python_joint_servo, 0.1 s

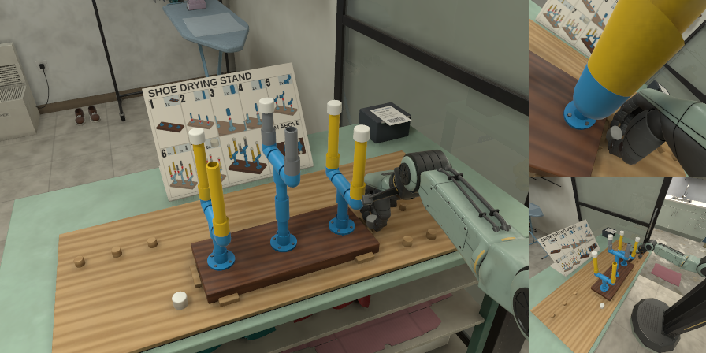R joints 19 -9 99 0 -48 -1, 520 -129 36, 8 -3 -100, 95 -31 9, 18, tips 19 38 148, 31 76 150, 8 74 148, -13 49 75. Torso joints 825. Base. Camera -80 436 695, 75 -37 -55, -47 -88 -6
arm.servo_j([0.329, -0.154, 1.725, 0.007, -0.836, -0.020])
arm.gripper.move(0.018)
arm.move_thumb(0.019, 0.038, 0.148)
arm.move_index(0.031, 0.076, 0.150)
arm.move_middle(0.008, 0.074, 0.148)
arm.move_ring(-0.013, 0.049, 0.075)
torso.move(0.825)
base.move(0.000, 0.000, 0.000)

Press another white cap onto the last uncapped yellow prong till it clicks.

arm.servo_j([0.331, -0.162, 1.822, 0.012, -0.925, -0.027])
arm.gripper.move(0.004)
arm.move_thumb(0.021, 0.049, 0.145)
arm.move_index(0.030, 0.066, 0.148)
arm.move_middle(0.008, 0.070, 0.147)
arm.move_ring(-0.013, 0.049, 0.072)
